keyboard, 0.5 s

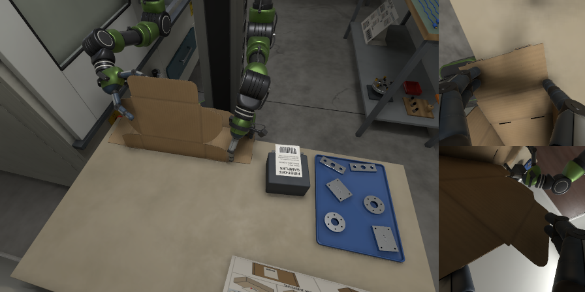R -267 464 513, 80 20 -57, 57 -58 59, 109, tips 0 -63 146, 12 62 147, -12 63 147. L 47 654 461, 1 100 1, -54 1 -84, 105, tips 0 61 145, 12 -60 147, -12 -61 147. Base. Camera 1472, -4 82 58, 100 4 0

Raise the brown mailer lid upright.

R> a27 f34 s117 i14 e4 l9 thumb 0 -1 -1 L> x3 middle 0 1 0
